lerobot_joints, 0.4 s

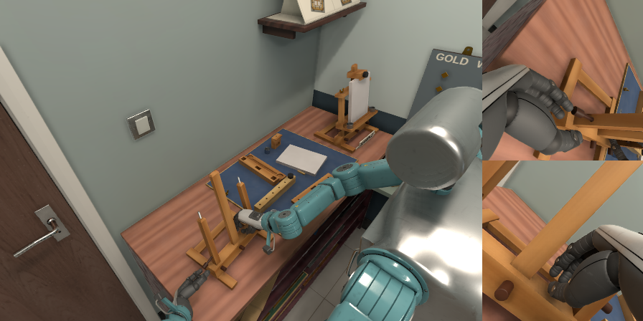R joints 61 -5 -87 82 -6 -80 84, 522 125 868, 38 5 -92, 91 11 39, 5, tips 15 39 123, 24 58 125, 6 58 125. L joints 11 51 -4 81 112 -63 52, 480 334 890, 11 -99 -2, -64 -9 76, 28, tips 15 -25 125, 24 -68 126, 6 -69 126. Torso joints 297. Base. Camera 59 535 1696, 56 -53 -64, -71 -70 -6
{"right_j1.pos": 61.3, "right_j2.pos": -4.7, "right_j3.pos": -86.6, "right_j4.pos": 82.1, "right_j5.pos": -5.8, "right_j6.pos": -80.1, "right_j7.pos": 83.5, "right_grip.pos": 5, "right_thumb_x.pos": 15.4, "right_thumb_y.pos": 38.7, "right_thumb_z.pos": 123.0, "right_index_x.pos": 23.9, "right_index_y.pos": 58.4, "right_index_z.pos": 125.0, "right_middle_x.pos": 6.1, "right_middle_y.pos": 58.4, "right_middle_z.pos": 125.3, "left_j1.pos": 11.1, "left_j2.pos": 51.2, "left_j3.pos": -4.2, "left_j4.pos": 81.1, "left_j5.pos": 112.3, "left_j6.pos": -62.6, "left_j7.pos": 52.0, "left_grip.pos": 29, "left_thumb_x.pos": 15.1, "left_thumb_y.pos": -25.5, "left_thumb_z.pos": 124.5, "left_index_x.pos": 23.6, "left_index_y.pos": -68.3, "left_index_z.pos": 125.7, "left_middle_x.pos": 6.0, "left_middle_y.pos": -68.5, "left_middle_z.pos": 125.9, "t1.pos": 296.9, "forward.pos": 0.0, "left.pos": 0.0, "turn_left.pos": 0.0}

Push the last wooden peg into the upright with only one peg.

{"right_j1.pos": 60.6, "right_j2.pos": -4.9, "right_j3.pos": -87.4, "right_j4.pos": 80.8, "right_j5.pos": -5.8, "right_j6.pos": -79.2, "right_j7.pos": 84.0, "right_grip.pos": 33, "right_thumb_x.pos": 18.4, "right_thumb_y.pos": 11.8, "right_thumb_z.pos": 127.0, "right_index_x.pos": 23.9, "right_index_y.pos": 58.5, "right_index_z.pos": 125.0, "right_middle_x.pos": 6.1, "right_middle_y.pos": 58.5, "right_middle_z.pos": 125.3, "left_j1.pos": 11.5, "left_j2.pos": 50.7, "left_j3.pos": -5.3, "left_j4.pos": 82.7, "left_j5.pos": 111.0, "left_j6.pos": -61.1, "left_j7.pos": 53.9, "left_grip.pos": 29, "left_thumb_x.pos": 15.1, "left_thumb_y.pos": -25.6, "left_thumb_z.pos": 124.5, "left_index_x.pos": 23.6, "left_index_y.pos": -68.8, "left_index_z.pos": 125.6, "left_middle_x.pos": 6.0, "left_middle_y.pos": -69.0, "left_middle_z.pos": 125.9, "t1.pos": 296.2, "forward.pos": 0.0, "left.pos": 0.0, "turn_left.pos": 0.0}
